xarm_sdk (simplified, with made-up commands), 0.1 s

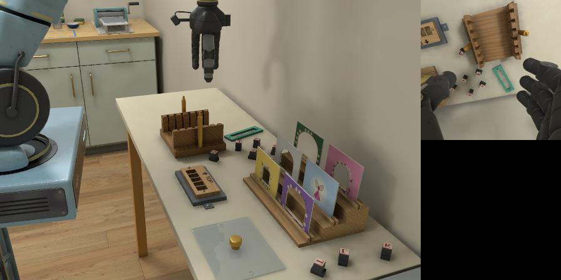R 516 428 1051, -1 0 -100, 13 99 0, 102, tips 0 -68 176, 30 58 178, 0 58 178, -30 58 178. Camera 274 -733 1378, 19 88 -43, 98 -21 1
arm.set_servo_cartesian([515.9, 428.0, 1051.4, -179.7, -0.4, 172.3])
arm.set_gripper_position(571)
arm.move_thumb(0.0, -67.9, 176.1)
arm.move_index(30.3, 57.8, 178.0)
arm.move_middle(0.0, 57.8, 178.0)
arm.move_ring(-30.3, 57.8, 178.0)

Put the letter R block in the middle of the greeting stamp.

arm.set_servo_cartesian([539.8, 419.8, 1027.2, -179.7, 0.1, 168.2])
arm.set_gripper_position(471)
arm.move_thumb(0.0, -59.0, 175.6)
arm.move_index(30.3, 46.8, 178.0)
arm.move_middle(0.0, 46.8, 178.0)
arm.move_ring(-30.3, 46.8, 178.0)
